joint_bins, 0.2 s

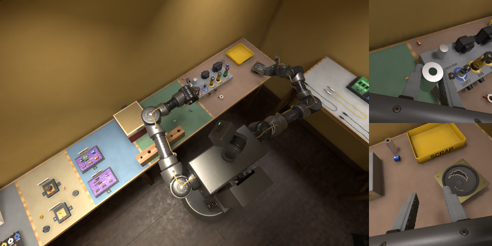R joints 112 102 -103 88 -49 2 -98, 457 -747 142, 76 -8 -65, -10 -99 0, 41. L joints 100 -5 -89 90 -61 -36 -37, 596 -169 197, 66 -45 -60, -56 -83 0, 27. Torso joints 736. Base. Camera -26 308 1279, 35 -24 -91, -56 -83 1

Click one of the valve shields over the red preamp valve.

128 128 128 128 128 128 128 96 127 110 123 101 144 134 112 0 128 128 128 128
